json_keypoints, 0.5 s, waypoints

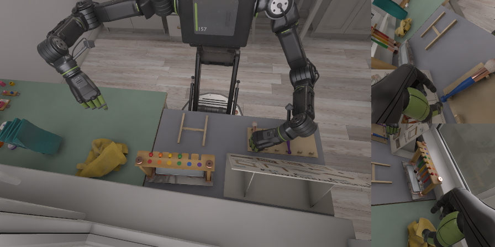R 474 -369 293, 0 0 -100, 62 78 1, 22, tips 15 21 124, 15 72 125, 7 44 74, -10 40 66, -21 39 60. L 449 245 61, 10 1 -99, -7 100 0, 11, tips 15 -28 124, 15 -65 126, 7 -43 74, -10 -40 66, -21 -39 60. Base. Camera 819 71 871, -46 -17 -87, -20 98 -8
{"right": {"points": [473.1, -370.0, 413.1, 460.7, -385.8, 292.9, 486.7, -353.1, 293.2], "thumb": [15.1, 21.1, 124.0], "index": [15.3, 72.1, 125.3], "middle": [6.5, 43.6, 74.0], "ring": [-10.1, 40.2, 65.8], "little": [-21.2, 39.2, 59.5]}, "left": {"points": [436.5, 243.8, 180.2, 447.9, 260.4, 60.9, 450.0, 229.5, 60.8], "thumb": [15.4, -28.3, 124.2], "index": [15.1, -65.5, 125.7], "middle": [6.7, -43.1, 73.5], "ring": [-10.0, -40.4, 66.2], "little": [-21.5, -39.3, 59.8]}, "base": [0.0, 0.0, 0.000]}

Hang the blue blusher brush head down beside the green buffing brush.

{"right": {"points": [473.1, -369.9, 413.1, 460.7, -385.7, 292.9, 486.7, -353.1, 293.2], "thumb": [15.2, 21.2, 124.0], "index": [15.3, 72.6, 125.2], "middle": [6.5, 43.9, 73.6], "ring": [-10.2, 40.1, 65.8], "little": [-21.6, 39.2, 59.7]}, "left": {"points": [437.7, 244.1, 168.9, 449.0, 262.7, 49.6, 451.3, 227.8, 49.5], "thumb": [15.4, -25.3, 124.2], "index": [15.1, -67.5, 125.7], "middle": [6.6, -43.2, 73.7], "little": [-21.2, -39.3, 59.9]}}
